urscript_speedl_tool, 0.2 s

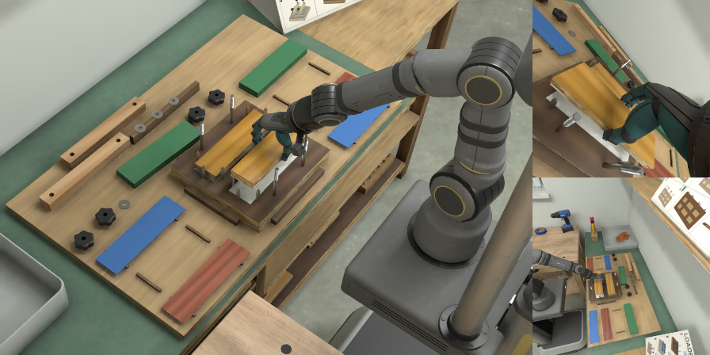R 83 1210 1057, 0 100 0, -80 0 60, 49, tips 12 8 104, 18 70 105, 3 71 106. Base. Camera 1326, 5 78 63, 100 -6 0

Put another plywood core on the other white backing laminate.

speedl(in_tool([0.006, 0.005, 0.033, -0.05, -0.03, 0.00]), a=5)
rq_move(145)
set_thumb([0.000, 0.000, 0.000])
set_index([0.000, 0.000, 0.000])
set_middle([0.000, 0.000, 0.000])
set_base([0.000, 0.000, 0.00])
